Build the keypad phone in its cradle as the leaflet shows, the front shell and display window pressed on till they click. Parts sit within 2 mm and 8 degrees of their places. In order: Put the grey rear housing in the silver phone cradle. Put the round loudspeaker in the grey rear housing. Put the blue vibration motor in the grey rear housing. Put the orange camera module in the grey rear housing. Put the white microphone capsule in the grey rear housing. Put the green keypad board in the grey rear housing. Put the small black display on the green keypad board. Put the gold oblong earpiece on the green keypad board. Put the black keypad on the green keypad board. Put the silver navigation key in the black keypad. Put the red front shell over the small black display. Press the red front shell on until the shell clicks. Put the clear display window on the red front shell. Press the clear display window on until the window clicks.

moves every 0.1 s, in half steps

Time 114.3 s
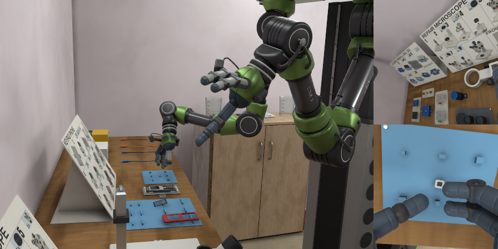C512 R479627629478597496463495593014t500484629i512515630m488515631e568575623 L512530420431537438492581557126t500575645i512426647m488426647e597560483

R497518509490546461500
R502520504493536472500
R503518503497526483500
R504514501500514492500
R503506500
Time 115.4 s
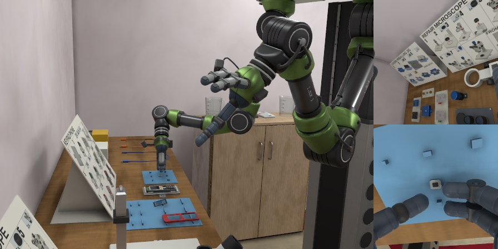C512 R479632631501600493492507599014t500484629i512515630m488515631e561573626 L512530420431537438492581557126t500575645i512426647m488426647e597560483

R506526500500482500500
R503522500
R503516500
R503510500
R504506498
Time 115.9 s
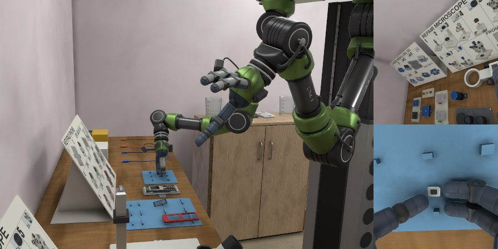C512 R479636631501600493484507598014t500484629i512515630m488515631e560572626 L512530420431537438492581557126t500575645i512426647m488426647e597560483

hold
hold
hold
hold
Rt500505500i500495500m500495500
hold
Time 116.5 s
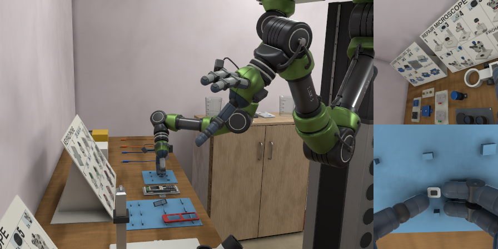C512 R479637631501600493484507598013t500485629i512515630m488515631e560573626 L512530420431537438492581557126t500575645i512426647m488426647e597560483

Rm500495499
Rt500505500i500495500m500495499
Rt500500501i500500501m500495500
Rt500499500m500495500
Rt500501499i500499499m500498500
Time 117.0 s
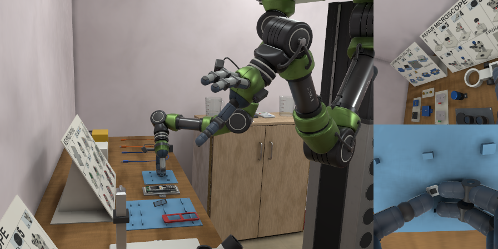C512 R479637631501600493484507598003t500489630i512511631m488507631e560573626 L513530420431537438492581557126t500575645i512426647m488426647e597560483

Rt500503498i500497498m500500499
hold
Rt500503499
hold
hold
R503490500
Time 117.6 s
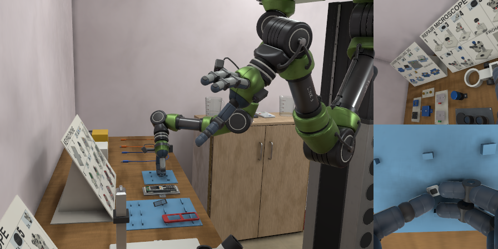C512 R479637631501600493484507598002t500490629i512511631m488507630e560573626 L512530420431537438492581557126t500575645i512426647m488426647e597560483

R503478497501502501500
R505462488501504501500
R509454473501508501500
R512456446500512500500
R517466420499516501500
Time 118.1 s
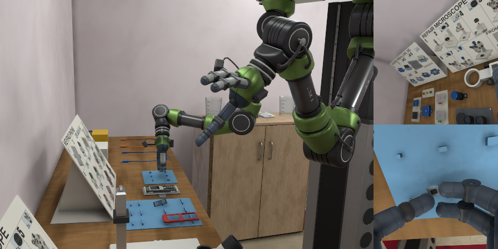C512 R480629625500600494489506599002t500490629i512511631m488507630e563574625 L512530420431537438492582557126t500575645i512426647m488426647e597560483

R520480396499520501500
R523492382500520503500
R524498380501520501500
R523500387500520503500
R520502402499518501500
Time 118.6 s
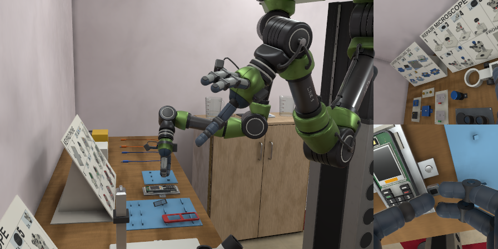C512 R484628602498600495504505600002t500490629i512511631m488507630e573576619 L512530420431537438492581557126t500575645i512426647m488426647e597560483

R518506416499514501500
R515508437499510501500
R510510457499508501500
R508508477
hold
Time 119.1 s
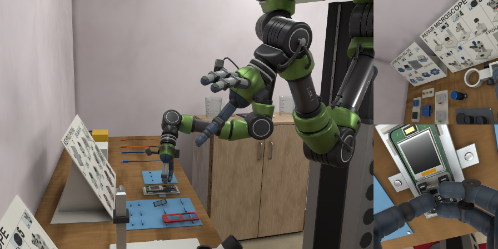C512 R486629591498600494510506599002t500490629i512511631m488507630e577576617 L512530420431537438492581557126t500575645i512426647m488426647e597560483

hold
hold
R501506499500496492500
R501512499499494483500
R501514499499494483500
R503512500
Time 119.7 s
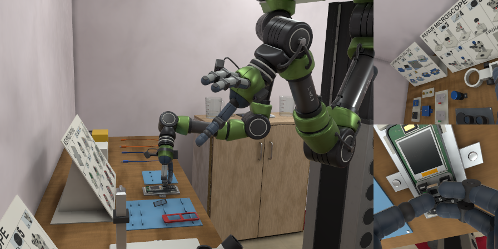C512 R486631591504600494508506599002t500490629i512511631m488507630e573576617 L513530420431537438492581557126t500575645i512426647m488426647e597560483

R504508498
R504504498
R504502498500500500500
hold
hold
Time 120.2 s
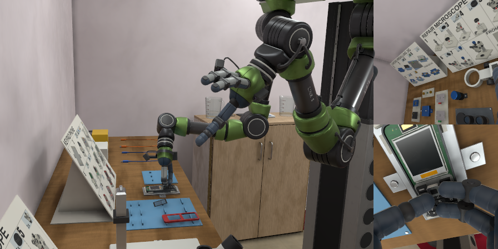C512 R486632591506600494508506600002t500490629i512511631m488507630e572576617 L513530420431537438492581557126t500575645i512426647m488426647e597560483

hold
hold
hold
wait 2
Rt500502499i500497499
Rt500501500i500499500
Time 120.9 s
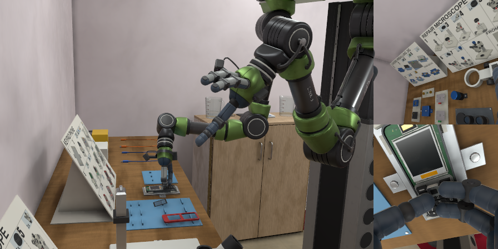C512 R486632591506600494508506600002t500490629i512511631m488507630e572576617 L513530420431537438492581557126t500575645i512426647m488426647e597560483

Rt500499500i500501500m500501500
Rt500497500i500502500m500503500
Rt500496500i500504500m500504500
Rt500496500i500503500m500506501
Rt500497500i500501499
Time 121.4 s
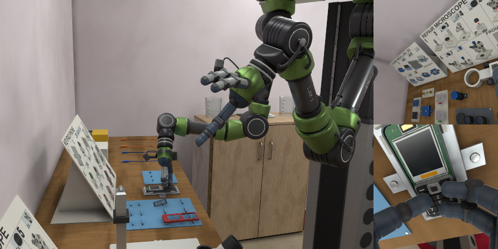C512 R486632591506600494508506600009t500487629i512514631m488510630e572576617 L512530420431537438492581557126t500575645i512426647m488426647e597560483

hold
hold
hold
R503488497t500496500i500504500m500505500
R505478491500498500500t500487500i500512500m500513500
R510472468501494501500t500482500i500518500m500518500
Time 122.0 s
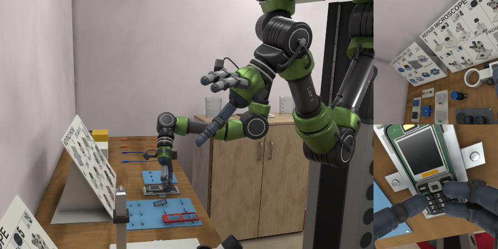C512 R486631590506600494508506600015t500483629i512516631m488515631e572576617 L512530420431537438492581557126t500575645i512426647m488426647e597560483

R516476444501490501500
R522484414503486503500t500492500i500509500
R527492394502484504500
R531496379502482504500
R533498370502480504500
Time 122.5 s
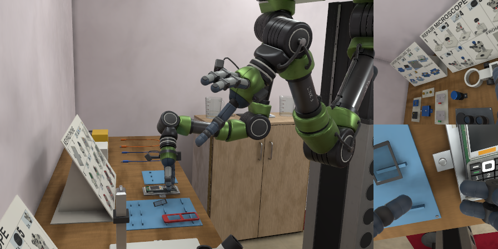C512 R490628573505600496498504600048t500467630i512532631m488532631e573576614 L512530420431537438492581557126t500575645i512426647m488426647e597560483

R535500366502478504500
R535500366500478506500
R535500371500480506500
R532498377500480506500
R529500393500484503500
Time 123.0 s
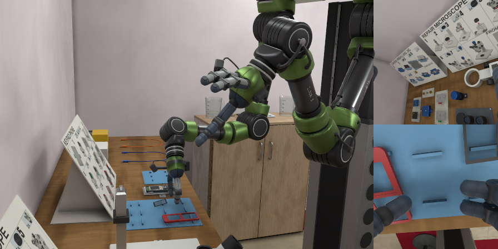C512 R497628546502600498483502598048t500467630i512532631m488532631e569575608 L512530420431537438492582557126t500575645i512426647m488426647e597560483

R525500409500486503500
R520500431499490501500
R515500451499492501500
R509500473
R505500486499498501500
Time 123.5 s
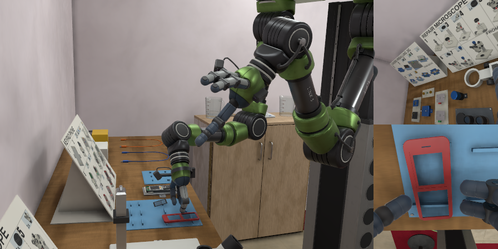C512 R500628532501600499475501597048t500467630i512532631m488532631e566573602 L512530420431537438492581557126t500575645i512426647m488426647e597560483

R504500496
hold
hold
hold
R506514500
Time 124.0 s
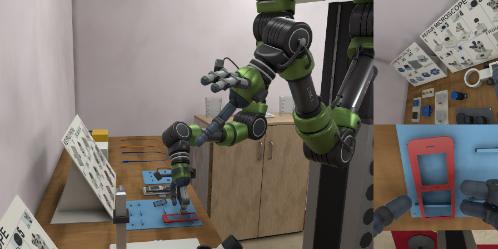C512 R500628531500600498475502597048t500467630i512532631m488532631e566573602 L512530420431537438492581557126t500575645i512426647m488426647e597560483

R507526501500498500500
R507532501
R506528500
R504522498
R504516498
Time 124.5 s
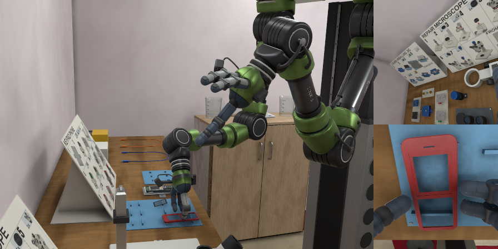C512 R501634531501600498474502596048t500467630i512532631m488532631e566573602 L512530420431537438492581557126t500575645i512426647m488426647e597560483

R503510500
R501506499
hold
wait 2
Rt500504500i500496500m500496500
Rt500505500i500495500m500495500
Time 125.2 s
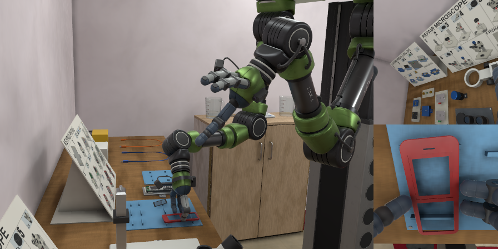C512 R501635531500600498474502596047t500468630i512531631m488532631e566573602 L512530420431537438492581557126t500575645i512426647m488426647e597560483

Rt500505500i500495500m500495500
Rt500505500i500495500m500495500
Rt500505500i500501500m500501500
Rt500501499i500499499m500499499
Rt500503498i500497499m500497499
Rt500503498
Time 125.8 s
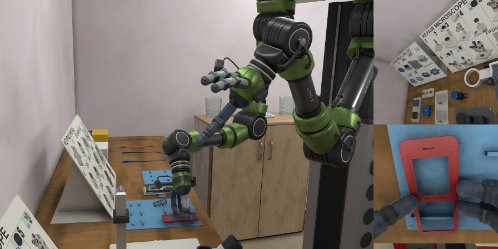C512 R501635531500600498474502596038t500472629i512528630m488528630e566573602 L512530420431537438492581557126t500575645i512426647m488426647e597560483

Ri500496499m500496499
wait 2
R503492500
R503480503
R499468516
R493462531501502501500
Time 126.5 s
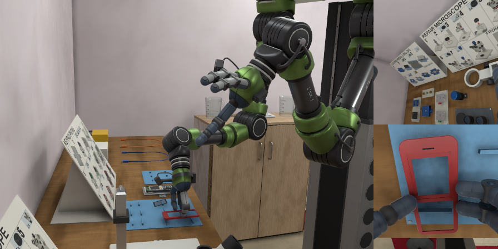C512 R501631532500600498474502596038t500472629i512528631m488528631e566573602 L512530420431537438492581557126t500575645i512426647m488426647e597560483

R484468559
R475478580500504500500
R468490602500504500500
R464496612
R463498619503504500500
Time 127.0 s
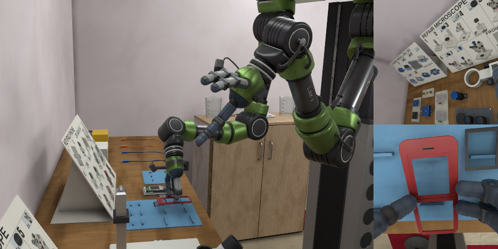C512 R494628551500600498476502597038t500472629i512528631m488528631e568575608 L512530420431537438492581557126t500575645i512426647m488426647e597560483

R463500619503504500500
R463498619503504500500
R463500619501504501500
R465500615503504500500
R469502607503504500500
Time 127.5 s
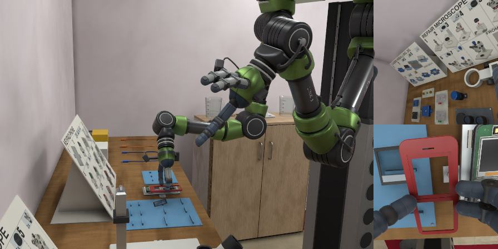C512 R486628574500600498479502598038t500472629i512528631m488528631e568575613 L512530420431537438492581557126t500575645i512426647m488426647e597560483

R472502592
R479506576501502501500
R484508553501502501500
R491512536
R496510519
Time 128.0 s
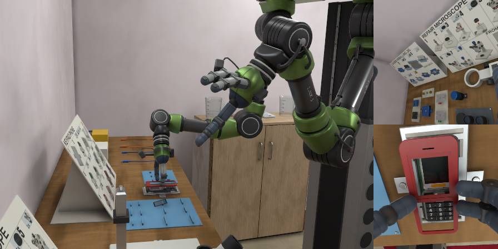C512 R481629590500600499481501598038t500472629i512528631m488528631e566575616 L512530420431537438492581557126t500575645i512426647m488426647e597560483

R500506508
hold
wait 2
R503506500
R503512500
R503516500
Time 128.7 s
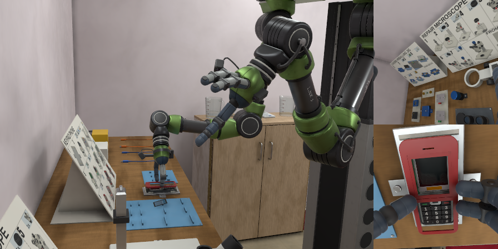C512 R481631590500600499481501598038t500472629i512528631m488528631e566574616 L512530420431537438492581557126t500575645i512426647m488426647e597560483

R503512500499502501500
R503508500
R503506500
R504504498500500500500
hold
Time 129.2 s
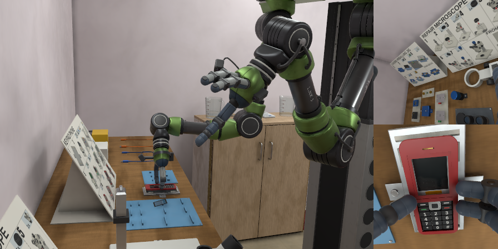C512 R481633590500600499482501598038t500472629i512528631m488528631e566575616 L512530420431537438492581557126t500575645i512426647m488426647e597560483

hold
hold
hold
R503500500500498500500
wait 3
Rt500502499i500498499m500498499
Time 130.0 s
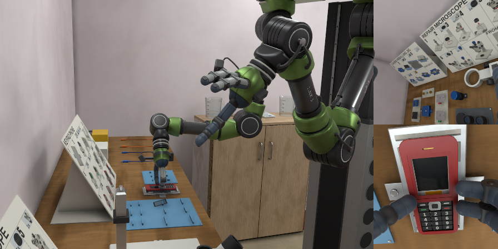C512 R481633590500600499481501598038t500472629i512528630m488528630e566574616 L512530420431537438492581557126t500575645i512426647m488426647e597560483

Rt500501500i500499500m500499500
Rt500498500i500502500m500502500
Rt500497500i500503500m500503500
Rm500504500
Rt500497500m500502500
Ri500501500
hold
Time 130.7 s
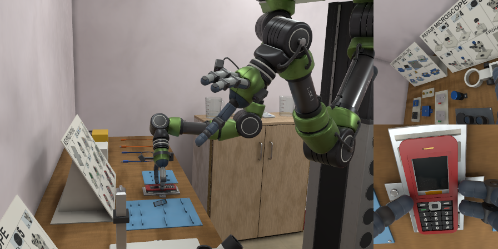C512 R481633590500600499481501598045t500468629i512531631m488531631e566574616 L512530420431537438492581557126t500575645i512426647m488426647e597560483

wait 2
R501492499
R501488499497498500500t500504500i500496500m500496500
R501488499t500505500i500495500m500495500
Ri500495500m500495500
R503496500t500501500i500499500m500499500
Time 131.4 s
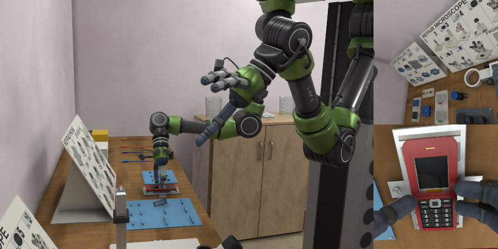C512 R481632590500600497480502598037t500472629i512526630m488526630e565574616 L512530420431537438492581557126t500575645i512426647m488426647e597560483

Rt500506498i500496499m500496499
Rt500502500i500498500m500498500
Rt500506498i500495499m500495499
Rt500499501i500500501m500500501
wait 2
Ri500501500m500501500
hold
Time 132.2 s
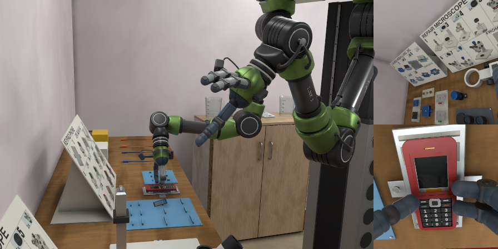C512 R481631590500600497480503598033t500475629i512524631m488524631e565574616 L512530420431537438492581557126t500575645i512426647m488426647e597560483

hold
R504504498
R504506498
R504508498
R503504500
hold
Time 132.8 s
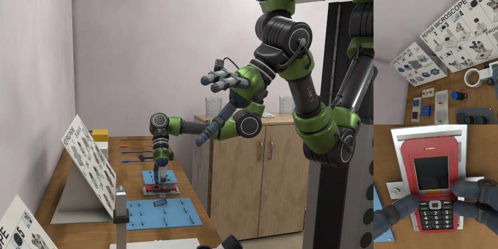C512 R481632590500600497480503598033t500475629i512524631m488524631e565574616 L512530420431537438492581557126t500575645i512426647m488426647e597560483

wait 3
R501504499
R503510497
R504516498
R504518498
R504522498
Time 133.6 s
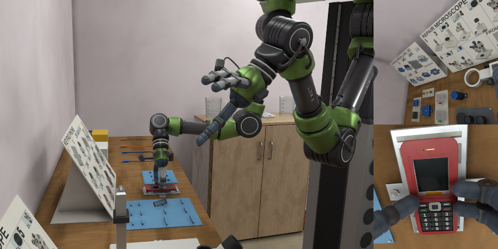C512 R481633590500600497480503598033t500475628i512525630m488525630e565574616 L513530420431537438492581557126t500575645i512426647m488426647e597560483

hold
R504522498t500499501
R503520500t500501501i500499501m500499501
R504522498t500504499i500497500m500497500
Rt500506499i500495500m500495500
hold
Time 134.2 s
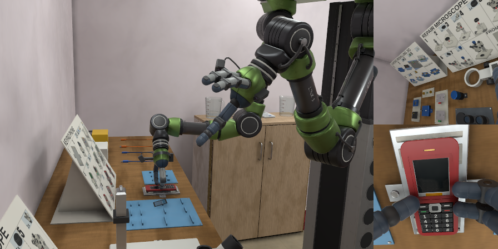C512 R481634590499600497480503598030t500476627i512524629m488524628e565574616 L513530420431537438492581557126t500575645i512426647m488426647e597560483

hold
hold
Rt500500501i500499501m500499501
Rt500499502i500501502m500500502
R506520500500500497500t500498502m500501502
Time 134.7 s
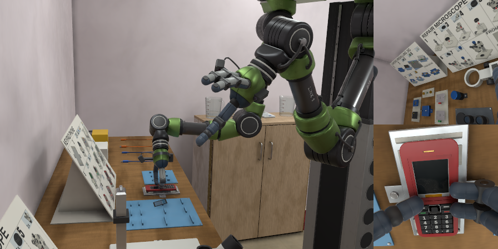C512 R480634590499600498480502598025t500479626i512521628m488522628e565574616 L513530420431537438492581557126t500575645i512426647m488426647e597560483

Rt500497503i500502502
Rm500502502
Rt500496503
R506514500i500503502
R506502500t500494503i500504502m500504502
R505488491501500496500t500492504i500506503m500506503
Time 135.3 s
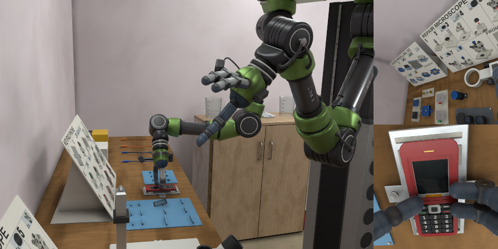C512 R480634590500600498480502598025t500479626i512521628m488522628e564574616 L513530420431537438492581557126t500575645i512426647m488426647e597560483

R505472477503500491500t500491503i500507502m500507502
R507464452502498486500t500492502i500507502m500506502
R509464426502498483500t500497501i500503501m500503501
R511478406502498480500t500499500m500501500
R512488396503498479500
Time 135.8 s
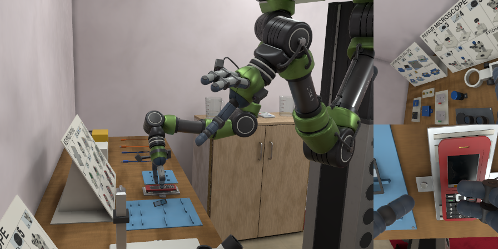C512 R481628580510599499479503598042t500470630i512529631m488529631e559573613 L513530420431537438492582557126t500575645i512426647m488426647e597560483

R510498401503498479500
R509502410504498481500
R507506428502500486500
R507508446501500490500
R506508467501500493500
